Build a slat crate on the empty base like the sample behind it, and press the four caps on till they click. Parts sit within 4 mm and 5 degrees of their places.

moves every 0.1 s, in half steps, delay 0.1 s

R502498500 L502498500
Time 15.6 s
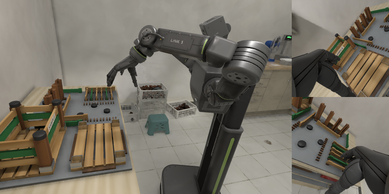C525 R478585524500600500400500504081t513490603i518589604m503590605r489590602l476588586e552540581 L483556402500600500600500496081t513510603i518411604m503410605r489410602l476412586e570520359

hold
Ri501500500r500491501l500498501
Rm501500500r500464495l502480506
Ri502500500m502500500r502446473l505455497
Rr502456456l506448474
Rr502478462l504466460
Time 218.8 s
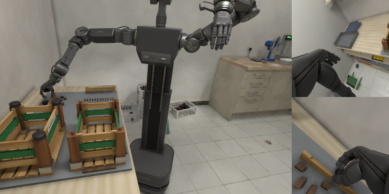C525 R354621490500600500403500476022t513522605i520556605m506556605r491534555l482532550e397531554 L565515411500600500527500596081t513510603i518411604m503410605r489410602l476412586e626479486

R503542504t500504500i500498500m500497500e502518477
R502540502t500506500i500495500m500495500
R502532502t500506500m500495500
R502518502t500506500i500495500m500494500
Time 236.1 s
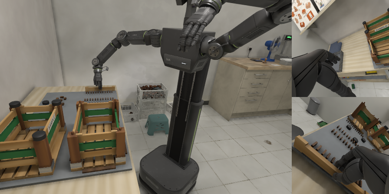C525 R417629562500600500524500403007t513526605i521545606m506545606r492534555l482533550e462535593 L538515386500600500571500571081t513510603i518411604m503410605r489410602l476412586e627479420

R504454497t501514496i498495498m499498498r500500497l501500498
R512428479500506500500t501516495i498493497m499495497
R523412451500516500500t502514495
R534412418500526500500t502513496i498492497m500493497r500500498l501500498
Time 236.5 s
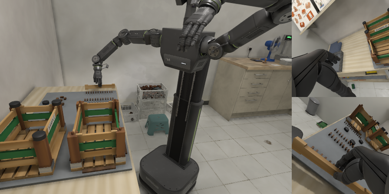C525 R418622561500600500523500403005t512529604i520545606m505546605r492534553l482533548e464532597 L537515386500600500571500571081t513510603i518411604m503410605r489410602l476412586e627479420

R544422393500532500500r500500498
R547432380498536500500r500500498l501500498
R550438376498536500500
R550440376498538500500r500500498l500500498
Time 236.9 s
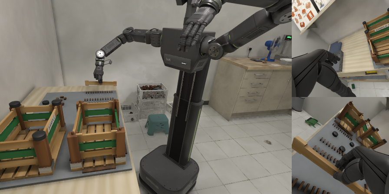C525 R425609543499600501505501400004t512528604i520545606m506546605r492534551l483533546e471528604 L538515386500600500571500571081t513510603i518411604m503410605r489410602l476412586e627479420

R550440376498538500500
R550440376498538500500
R550440376498538498500r500501498l500501499
R550440376498538498500
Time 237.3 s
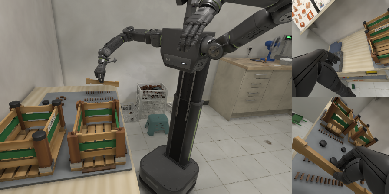C525 R433599522499600501483501401004t512528604i520545606m506546605r492534549l483533545e471527604 L537515386500600500571500571081t513510603i518411604m503410605r489410602l476412586e627479420

R550442376498540500500
R548442376498540500500
R548442376498540500500
R548440376498538500500e433510399
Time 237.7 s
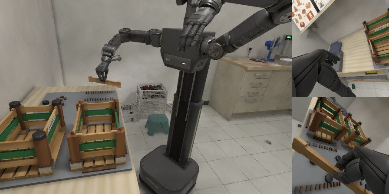C525 R441590501500600501462501407004t512528604i520545606m506546605r492535548l482534544e464529596 L537515385500600500571500571081t513510603i518411604m503410605r489410602l476412586e627479420

R548440376498538502500e435510379
R549440378498538502500i499493497r499501499l500501499e438500366
R551444377498540500500
R552448375498540500500e457492337
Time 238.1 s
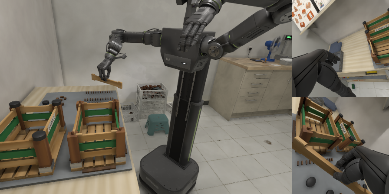C525 R449580480500600501443501418004t512528604i520545606m506546605r492535548l482534543e453531577 L537515385500600500571500571081t513510603i518411604m503410605r489410602l476412586e627479420

R554456373498540500500e471470324
R553466369498540500500e487444317 Le498496500
R553476369498540500500e509426314
R553488369500540502500e532418314
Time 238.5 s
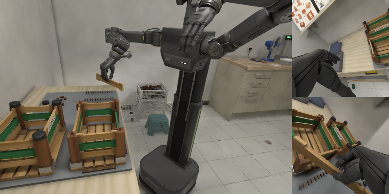C525 R457574458500600501426501433004t512528604i520545605m506546605r491535547l482535543e447527549 L538515385500600500570500571081t513510603i518411604m503410605r489410602l476412586e628478421

R553496369500540502500e553426318
R553506369498540502500e573438324
R555516368498540500500e592452330
R553522371498540500500e608468339
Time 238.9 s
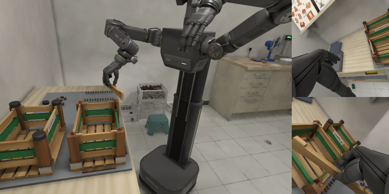C525 R465574436500600501412500453004t512528604i520545605m506546605r491535547l482535543e454514518 L538515385500600500571500571081t513510603i518411604m503410605r489410602l476412586e628479421

R553524369498540500500e622492349
R545534389498534500500e611522375
R534552424498522500500i498494498m499493496l500501500e577556415
R519554462498512500500e540560455
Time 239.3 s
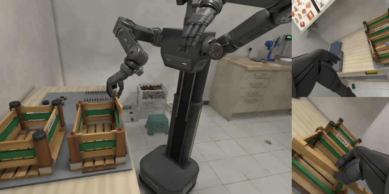C525 R474578415500600502404500473004t512528604i520545605m506546605r491535547l482535543e472511492 L538516385500600500570500571081t513510603i518411604m503410605r489410602l476412586e628479421

R508540488e514548481
hold
hold
hold
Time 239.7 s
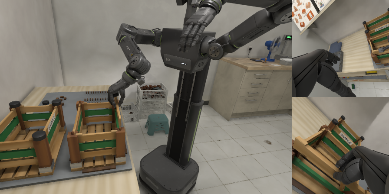C525 R475585411499600501403500477004t513528604i520545606m505545605r491536547l482535543e477519487 L538515385500600500571500571081t513510603i518411604m503410605r489410602l476412586e627479421

R500498502498500500500
R500498502
hold
R499500504
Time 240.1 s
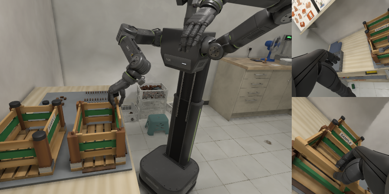C525 R475585411499600501403499477004t513528604i520545606m505545605r491536547l482535543e477519487 L538515385500600500571500571081t513510603i518411604m503410605r489410602l476412586e628479421

R498504509498500498500
R498508511496502499500
R498512511
R499514506
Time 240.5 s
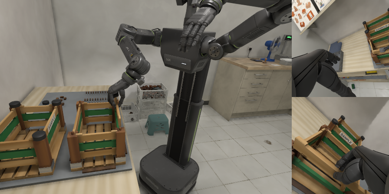C525 R475586412500600499403500477004t513528604i520545606m505545605r491536547l482535543e476519488 L538515385500600500571500571081t513510603i518411604m503410605r489410602l476412586e628479421

R499516504
R501518504
R501520504
R501522504
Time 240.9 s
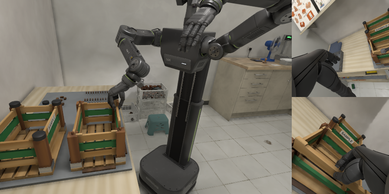C525 R475589412500600499403499478004t513528604i520545606m505545605r491536547l482535543e476521488 L538515385500600500571500571081t513510603i518411604m503410605r489410602l476412586e628479421

R499516504
hold
hold
hold
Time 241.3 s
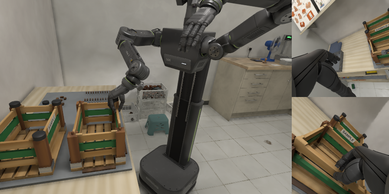C525 R475591412500600499403499477004t513528604i520545606m505545605r491536547l482535543e476523487 L538515385500600500571500571081t513510603i518411604m503410605r489410602l476412586e628479421

hold
hold
hold
R499498506
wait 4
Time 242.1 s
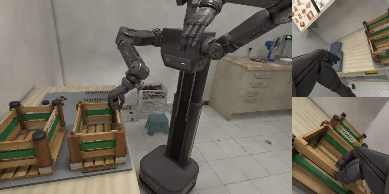C525 R475591412500600499403499477004t513528604i520545606m505545605r491536547l482535543e476522488 L538515385500600500571500571081t513510603i518411604m503410605r489410602l476412586e628479421

R499518504
R499534504e502538498 Le500500498
R501540504e502546498
R500534502t500510497i499495498m500495498e502542500
R501520504t500504499i500498499m500498499e502526500
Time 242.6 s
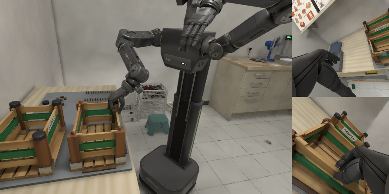C525 R474596412500600499403499478004t513528604i520545606m505545605r491536547l482535543e476527487 L538515385500600500571500571081t513510603i518411604m503410605r489410602l476412586e628479421

R499510504t500499500i500501500m500501500e502518498
Rt500499500i500502500m500501500e500510500
Rt500498500i499502500m500502500
Rt500498500i500503500m500503500
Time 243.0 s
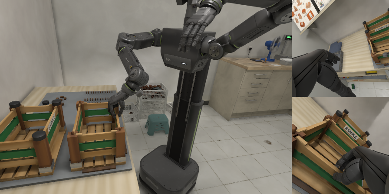C525 R474599412500600499403499477008t512526605i520546606m505547605r491536547l482535543e476530488 L538516385500600500571500571081t513510603i518411604m503410605r489410602l476412586e628479421

Rt500495500i500507500m500507500r500500501l500499501
Rt500494500i500509500m500508500r500498503l500500502
Rr500499505l500499503
Rt500499500r500499503l501498505
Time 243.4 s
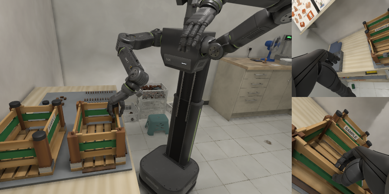C525 R474599412500600499403499477018t512522605i520553606m505553605r491535548l481535544e475530488 L538515385500600500571500571081t513510603i518411604m503410605r489410602l476412586e628479421

R501484504t500498500i500504500m500504500r500500502e503484495
R501456504t500493500i500508500m500509500r500500502l500500502e504452497 Le495502497
R488436523t500487500i500513500m500514500l500500501e490422510
R467432558t500486500i500514500m500514500r500500502l500500501e469396537
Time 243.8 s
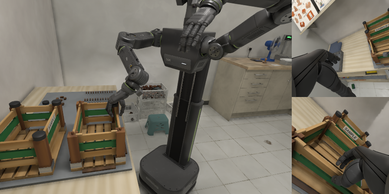C525 R474596412500600499403499478028t512519605i520559606m505559605r491534552l482533548e476527488 L538516385500600500571500571081t513510603i518411604m503410605r489410602l476412586e628479421

R445444591t500491500m500510500l501499502e446406564
R433454614r500500502e432422587
R429470621502500500500e436436595
R427486623e444446595
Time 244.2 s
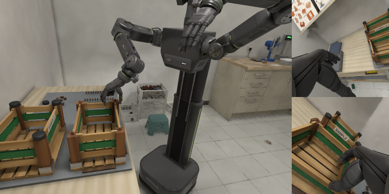C525 R467586424499600498403499477054t512506605i520573606m506573605r491534554l482533550e468512497 L538515385500600500571500571081t513510603i518411604m503410605r489410602l476412586e628479421

R429506621e450462594
R432528618e446494597
R434544615
R435556613502500500500
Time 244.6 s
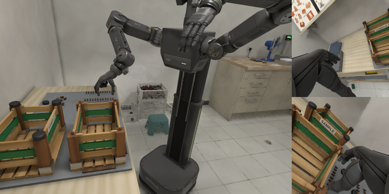C525 R455586444499600498403499477055t512505605i520573606m506573605r491534555l482533550e458504513 L538515385500600500571500571081t513510603i518411604m503410605r489410602l476412586e628479421

R435562611502498500500
R436566609e459554600
R436566609e463572610
R436566609502500500500e470576616
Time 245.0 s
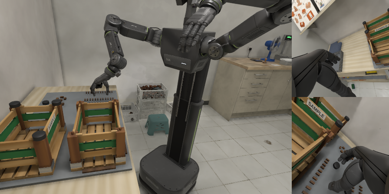C525 R444596462500600499403499476055t512505605i520573606m506573605r491534555l482533550e451510529 L538515385500600500571500571081t513510603i518411604m503410605r489410602l476412586e628479421

R436564609e482584622
R436564609e492582622
R436564609e506578621
R436564609
